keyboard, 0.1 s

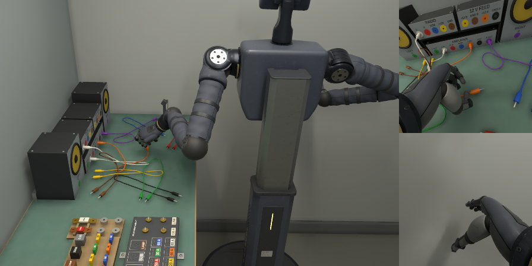R 549 726 1754, -1 71 71, -1 -71 71, 96, tips 15 -12 123, 21 106 124, 4 106 125, -13 107 122, -28 104 102. L -218 881 1500, -10 91 39, 97 0 26, 10, tips 17 -29 106, 17 -65 108, 6 -43 74, -10 -40 66, -22 -39 60. Base. Camera 929, 1 48 88, 100 -2 0

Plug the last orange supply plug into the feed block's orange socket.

-
